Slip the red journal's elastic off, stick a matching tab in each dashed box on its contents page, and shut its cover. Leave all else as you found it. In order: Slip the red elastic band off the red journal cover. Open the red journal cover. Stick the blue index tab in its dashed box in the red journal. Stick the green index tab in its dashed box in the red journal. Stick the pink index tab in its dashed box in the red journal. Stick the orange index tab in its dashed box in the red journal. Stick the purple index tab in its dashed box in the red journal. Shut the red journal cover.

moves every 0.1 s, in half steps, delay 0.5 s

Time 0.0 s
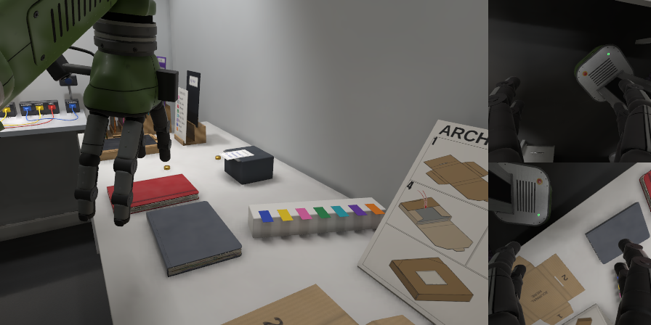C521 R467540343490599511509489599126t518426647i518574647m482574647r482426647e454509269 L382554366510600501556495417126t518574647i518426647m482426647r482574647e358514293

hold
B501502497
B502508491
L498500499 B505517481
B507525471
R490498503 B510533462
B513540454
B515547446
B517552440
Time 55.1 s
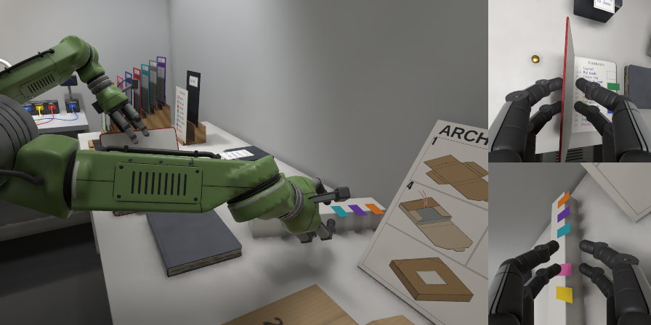C521 R539576385555552566510574434026t518479647i518521647m482521647r482480647e431526331 L429562467553585501546473416015t518515647i518485646m482485646r482515646e341533417

R494520523503500499500
R493516527
R492506523
R495500513
hold
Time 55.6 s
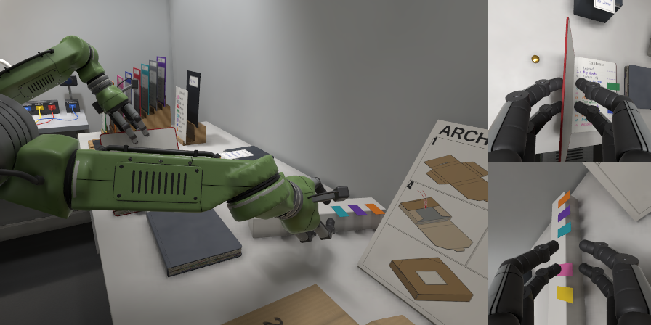C521 R539577387555552566510574434026t518479647i518521647m482521647r482480647e431526332 L429562467553585501546473416015t518515647i518485646m482485646r482515646e341533417

hold
Rt500504500i500497500m500497500r500503500
Rt500506500i500495500m500495500r500505500
Rt500506500m500495500
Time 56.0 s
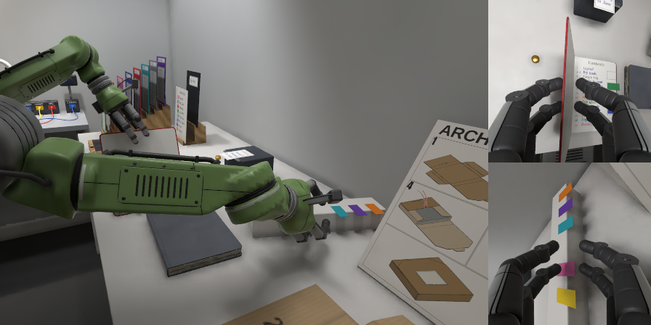C521 R538580391555551566510575434026t518479647i518521647m482521647r482480647e431527334 L429562467553585501546473416015t518515647i518485646m482485646r482515646e341533417

Rt500506500i500495500m500494500r500505500
Rt500506500i500495500m500494500r500505500
Rt500506500i500495500m500494500r500505500
Rt500506500i500495500m500494500r500505500
Rt500506500i500495500m500494500r500505500
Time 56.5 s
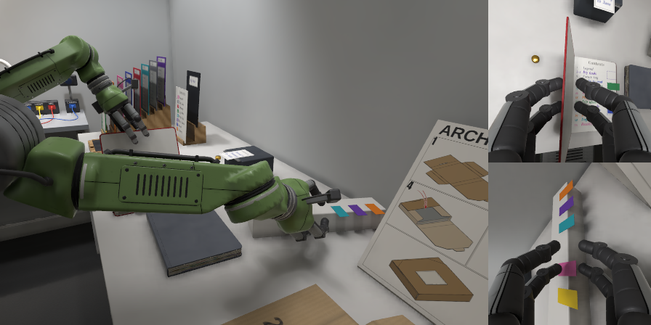C521 R538580391555551566510575434019t518483647i518518647m482518647r482482647e431527334 L429562467553585501546473416015t518515647i518485646m482485646r482515646e341533417

Rt500505500i500495500m500494500r500505500
Ri500495500m500495500r500505500
R497496501i500495500r500505500
R496484505t500504497i500495497m500494497r500505497
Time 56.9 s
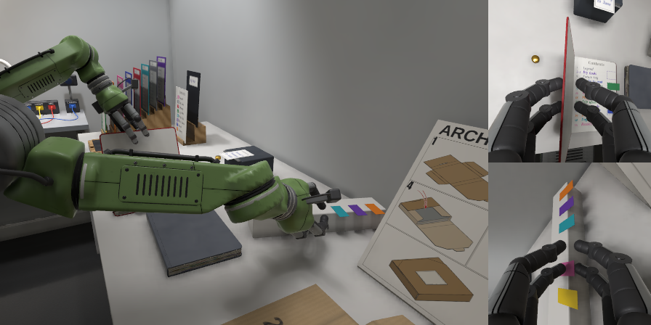C521 R538580391555551566510575434005t518491647i518512647m482511647r482488647e431527334 L429562467553585501546473416015t518515647i518485646m482485646r482515646e341533417

R495470509i500495497r500505497
R493462508496498499500t500505498
R489460507492496497500
R471462509489494496500
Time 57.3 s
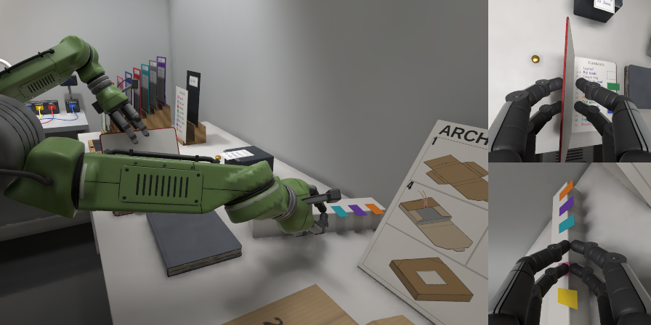C521 R538579391555551566510575434000t518495648i518508647m482507648r482492647e431527334 L429562467553585501546473416015t518515647i518485646m482485646r482515646e341533417

R450464515485494495500
R427470521485492495500
R410476528485492495500
R398482532485492495500t500503498i500496498
